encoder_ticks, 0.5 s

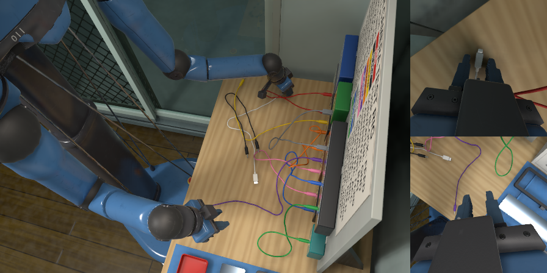R joints 9 -8 130 24 -104 -45, 427 -184 244, 34 34 -88, 72 -70 0, 28. L joints 22 9 72 -9 -64 28, 503 423 18, 23 25 -94, 74 -67 0, 31. Torso joints 801. Base. Camera 599 -380 1156, -27 41 -87, 95 28 -16
2155,1959,3530,2320,869,1531,28,2299,2150,2870,1940,1325,2371,31,801,0,0,2048

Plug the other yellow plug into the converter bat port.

2154,1959,3530,2320,869,1531,28,2299,2151,2870,1940,1325,2371,0,801,0,0,2048
